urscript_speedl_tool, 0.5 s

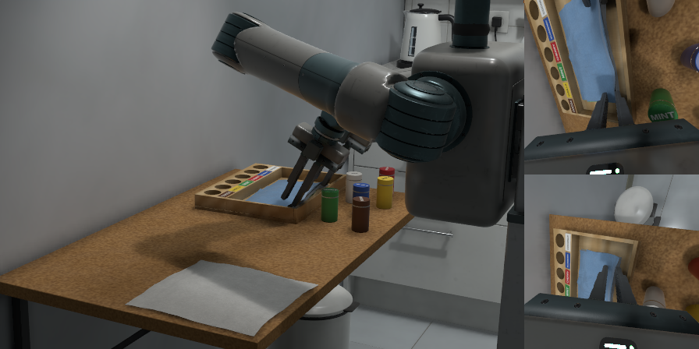R 156 564 2101, -41 89 19, 81 45 -37, 18. L 76 566 1929, -41 89 19, 81 45 -38, 18. Base. Camera 1365, 0 26 97, 100 -1 0

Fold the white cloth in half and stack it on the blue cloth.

speedl(in_tool([0.000, 0.003, -0.056, 0.00, 0.00, 0.00]), a=5) # right
rq_move(219) # right
speedl(in_tool([-0.001, 0.002, -0.056, 0.00, 0.00, 0.00]), a=5) # left
rq_move(219) # left
set_base([0.000, 0.000, 0.000])
